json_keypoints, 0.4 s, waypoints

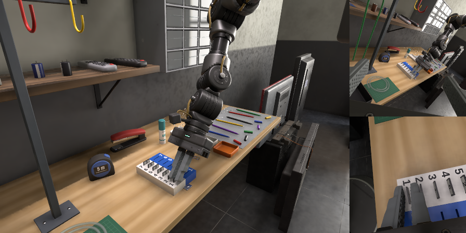R 326 -360 42, 43 44 -79, 71 -71 0, 10. L 551 111 323, -13 -99 -10, -97 10 23, 110. Camera 360 99 395, -6 -93 -37, -100 7 -1
{"right": {"points": [274.0, -412.9, 136.5, 315.4, -349.6, 42.1, 336.9, -371.1, 42.0]}, "left": {"points": [566.5, 229.1, 334.9, 488.2, 117.4, 337.8, 613.9, 104.2, 307.4]}}

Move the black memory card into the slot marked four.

{"right": {"points": [274.0, -412.9, 137.3, 318.9, -353.2, 42.9, 333.4, -367.6, 42.8]}, "left": {"points": [566.3, 229.2, 335.0, 488.0, 117.5, 337.9, 613.7, 104.2, 307.6]}}
